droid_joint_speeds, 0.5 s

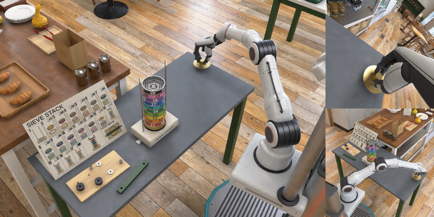R joints 46 51 64 23 45 -68, 678 -498 53, 1 1 -100, 98 -19 0, 19, tips 22 46 176, 33 86 177, 9 88 178, -14 58 81, -31 58 74. Torso joints 428. Base. Camera 7 1006 1303, 38 -59 -72, -84 -54 0

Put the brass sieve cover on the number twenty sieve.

[-0.15, -0.60, 0.63, -0.03, -0.12, 0.19, 0.96, 0.000, 0.000, 0.000, 0.000, 0.000, 0.000, 0.000, 0.000, 0.000, 0.001, 0.003, -0.002, -0.001, 0.002, -0.003, 0.000, 0.000, 0.000, 0.000]
